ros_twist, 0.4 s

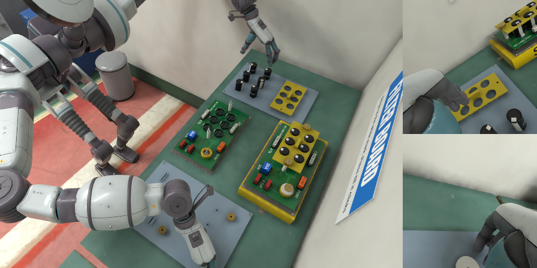R 953 -314 817, 7 4 -100, 82 -57 3, 27, tips 24 25 134, 24 91 136, 9 54 93. L 721 487 973, 0 -1 -100, -100 0 0, 119, tips 21 14 152, 30 -130 154, 6 -130 154. Base. Camera 1031 -477 1721, -31 50 -81, 84 54 2

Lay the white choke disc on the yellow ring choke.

right_twist: {linear: {x: -0.002, y: 0.000, z: -0.023}, angular: {x: 0.00, y: 0.00, z: 0.00}}
right_gripper: {position: 0.022}
right_thumb: {thumb_x: 0.000, thumb_y: 0.005, thumb_z: 0.000}
right_index: {index_x: 0.001, index_y: -0.016, index_z: -0.002}
right_middle: {middle_x: 0.000, middle_y: 0.000, middle_z: 0.000}
left_twist: {linear: {x: 0.000, y: 0.000, z: 0.000}, angular: {x: 0.00, y: 0.00, z: 0.00}}
left_gripper: {position: 0.119}
left_thumb: {thumb_x: 0.000, thumb_y: 0.000, thumb_z: 0.000}
left_index: {index_x: 0.000, index_y: 0.000, index_z: 0.000}
left_middle: {middle_x: 0.000, middle_y: 0.000, middle_z: 0.000}
cmd_vel: {linear: {x: 0.000, y: 0.000}, angular: {z: 0.000}}
